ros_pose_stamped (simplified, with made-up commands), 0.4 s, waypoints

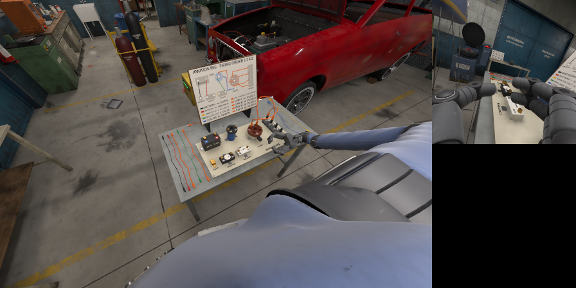R 480 -599 989, 18 98 1, 95 -18 25, 26, tips 0 -25 159, 15 23 160, -15 24 160. Base. Camera 121 -44 1724, 56 -26 -79, -43 -90 -1
pose: {position: {x: 0.4798, y: -0.5989, z: 0.9890}, orientation: {x: -0.481, y: -0.513, z: -0.599, w: 0.383}}
gripper: {position: 0.0261}
thumb: {thumb_x: 0.0000, thumb_y: -0.0252, thumb_z: 0.1589}
index: {index_x: 0.0152, index_y: 0.0234, index_z: 0.1603}
middle: {middle_x: -0.0152, middle_y: 0.0235, middle_z: 0.1602}
base: {forward: 0.0000, left: 0.0000, turn_left: 0.000}

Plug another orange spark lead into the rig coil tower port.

pose: {position: {x: 0.5413, y: -0.4558, z: 0.9796}, orientation: {x: -0.515, y: -0.559, z: -0.539, w: 0.362}}
thumb: {thumb_x: 0.0000, thumb_y: -0.0259, thumb_z: 0.1593}
index: {index_x: 0.0152, index_y: 0.0233, index_z: 0.1604}
middle: {middle_x: -0.0152, middle_y: 0.0243, middle_z: 0.1602}
base: {forward: -0.0002, left: 0.0003, turn_left: 0.000}
